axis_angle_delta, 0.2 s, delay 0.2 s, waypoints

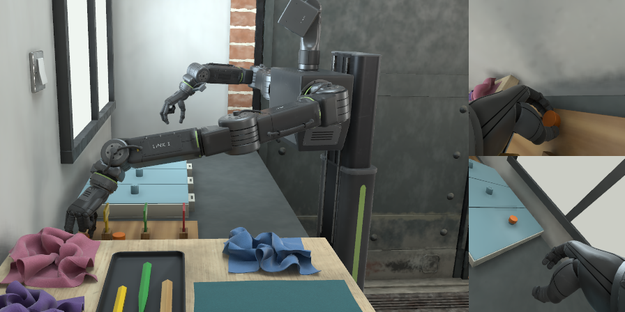R 410 -399 152, 0 1 -100, 99 10 0, 39, tips 13 13 104, 20 65 105, 6 66 105, -9 34 55, -18 33 50. L 732 333 23, 0 0 -100, -81 -58 0, 24, tips 12 -21 104, 20 -57 105, 5 -57 105, -8 -35 49, -18 -34 44. Base. Camera 695 1467 501, -26 -93 -25, -96 26 3

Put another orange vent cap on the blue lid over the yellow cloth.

right position: 0.0 0.0 0.0; gripper: 3.9; thumb: 0.0 0.0 0.0; ring: 0.0 0.0 0.0; little: 0.0 0.0 0.0
left position: 0.0 0.0 1.5; rotation: 0.10 -0.07 -0.99 0.8; gripper: 0.7; thumb: 0.1 -1.5 -0.4; index: -0.1 0.7 -0.2; middle: 0.0 0.7 -0.2; ring: -0.1 -0.1 -0.1; little: 0.0 -0.1 -0.1
base: 0.0 0.1 0.0
